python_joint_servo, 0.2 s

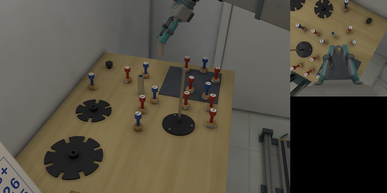R joints 37 92 128 128 31 -79 -70, 726 -373 210, 47 27 -84, 50 -87 0, 21. Torso joints 715. Base. Camera 526 607 664, 21 -79 -58, -96 -27 1
arm.servo_j([0.652, 1.598, 0.128, 0.128, 0.533, -1.382, -1.219])
arm.gripper.move(0.021)
torso.move(0.715)
base.move(0.000, 0.000, 0.000)

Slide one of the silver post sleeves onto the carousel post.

arm.servo_j([0.609, 1.666, 0.107, 0.107, 0.523, -1.421, -1.148])
arm.gripper.move(0.012)
